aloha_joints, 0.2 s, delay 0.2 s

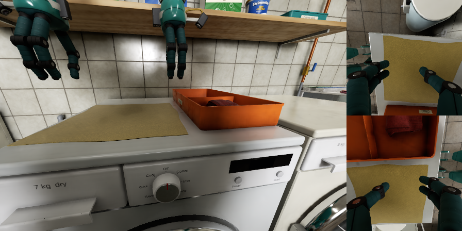R joints 119 50 -71 92 102 -98 -110, 510 -71 134, 0 0 -100, -100 1 0, 63, tips 0 -41 146, 12 40 147, -12 40 146. L joints 123 69 -82 100 -72 90 58, 508 182 133, 0 -1 -100, 100 0 0, 64, tips 0 41 146, 12 -39 147, -12 -40 147. Torso joints 399. Base. Head -10 18. Camera 189 -16 120, 94 -16 -31, -17 -99 0
[2.155, 1.210, -1.433, 1.753, -1.259, 1.577, 1.013, 0.51, 0.000, 0.041, 0.146, 0.012, -0.039, 0.147, -0.012, -0.040, 0.147, 2.082, 0.877, -1.233, 1.607, 1.780, -1.706, -1.919, 0.50, 0.000, -0.041, 0.146, 0.012, 0.040, 0.147, -0.012, 0.040, 0.146, 0.399, 0.000, 0.000, 0.000, -0.173, 0.313]

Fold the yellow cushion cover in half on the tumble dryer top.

[2.092, 1.117, -1.447, 1.528, -1.314, 1.559, 0.839, 0.51, 0.000, 0.041, 0.146, 0.012, -0.040, 0.147, -0.012, -0.040, 0.147, 2.056, 0.762, -1.261, 1.376, 1.710, -1.685, -2.031, 0.50, 0.000, -0.040, 0.146, 0.012, 0.039, 0.147, -0.012, 0.040, 0.146, 0.399, 0.000, 0.000, 0.000, -0.173, 0.313]
